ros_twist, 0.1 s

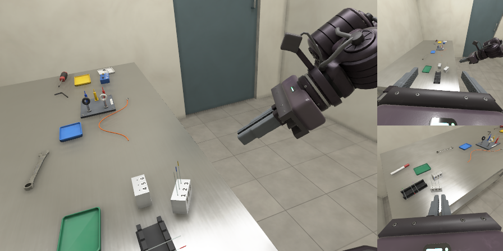R 480 144 155, 78 13 -61, 17 -99 0, 5. L 356 494 322, 71 -66 -24, -69 -71 -11, 110. Camera 430 529 397, 33 -81 -49, -94 -33 -9

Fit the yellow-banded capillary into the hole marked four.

right_twist: {linear: {x: 0.064, y: 0.015, z: -0.014}, angular: {x: 0.00, y: 0.00, z: 0.00}}
right_gripper: {position: 0.008}
left_twist: {linear: {x: 0.000, y: 0.000, z: 0.000}, angular: {x: 0.00, y: 0.00, z: 0.00}}
left_gripper: {position: 0.110}
